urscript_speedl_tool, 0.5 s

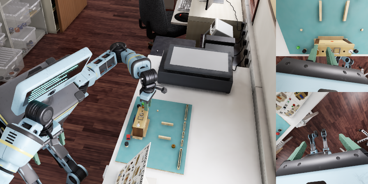R -326 924 732, 0 100 0, -62 0 -79, 110. L 68 1126 1205, 0 100 0, -43 0 -90, 29. Base. Camera 1257, 1 65 76, 100 -1 0

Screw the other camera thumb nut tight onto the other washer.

speedl(in_tool([0.000, 0.000, 0.000, 0.00, 0.00, 0.00]), a=5) # right
rq_move(0) # right
speedl(in_tool([0.148, 0.087, 0.021, 0.00, 0.00, -1.70]), a=5) # left
rq_move(172) # left
set_base([0.000, 0.000, 0.000])
